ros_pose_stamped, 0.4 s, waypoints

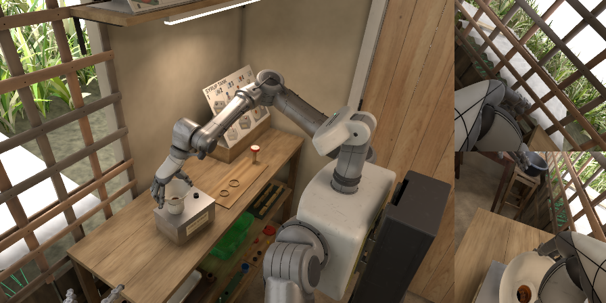R 550 136 987, -6 -18 -98, 31 93 -19, 103, tips 8 -13 132, 26 114 134, 6 99 136, -11 103 131. L 447 517 986, 66 -72 -21, -70 -69 16, 104, tips 9 10 133, 25 -112 135, 7 -113 135, -11 -113 131. Base. Camera -96 691 1728, 50 -66 -56, -79 -61 1
right_pose: {position: {x: 0.5499, y: 0.1362, z: 0.9874}, orientation: {x: -0.157, y: -0.983, z: 0.092, w: 0.016}}
right_gripper: {position: 0.1033}
right_thumb: {thumb_x: 0.0084, thumb_y: -0.0131, thumb_z: 0.1315}
right_index: {index_x: 0.0261, index_y: 0.1140, index_z: 0.1343}
right_middle: {middle_x: 0.0064, middle_y: 0.0987, middle_z: 0.1355}
right_ring: {ring_x: -0.0114, ring_y: 0.1032, ring_z: 0.1311}
left_pose: {position: {x: 0.4471, y: 0.5166, z: 0.9864}, orientation: {x: 0.736, y: -0.251, z: 0.552, w: 0.299}}
left_gripper: {position: 0.1037}
left_thumb: {thumb_x: 0.0088, thumb_y: 0.0099, thumb_z: 0.1331}
left_index: {index_x: 0.0249, index_y: -0.1125, index_z: 0.1348}
left_middle: {middle_x: 0.0065, middle_y: -0.1125, middle_z: 0.1353}
left_ring: {ring_x: -0.0114, ring_y: -0.1132, ring_z: 0.1313}
base: {forward: 0.0000, left: 0.0000, turn_left: 0.000}

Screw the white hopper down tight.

right_pose: {position: {x: 0.5548, y: 0.1393, z: 0.9832}, orientation: {x: -0.548, y: -0.832, z: 0.073, w: 0.050}}
right_gripper: {position: 0.0880}
right_thumb: {thumb_x: 0.0094, thumb_y: 0.0018, thumb_z: 0.1345}
right_index: {index_x: 0.0241, index_y: 0.1046, index_z: 0.1371}
right_middle: {middle_x: 0.0064, middle_y: 0.0986, middle_z: 0.1355}
right_ring: {ring_x: -0.0114, ring_y: 0.1030, ring_z: 0.1311}
left_pose: {position: {x: 0.4475, y: 0.5165, z: 0.9863}, orientation: {x: 0.737, y: -0.251, z: 0.552, w: 0.298}}
base: {forward: 0.0001, left: 0.0001, turn_left: 0.000}
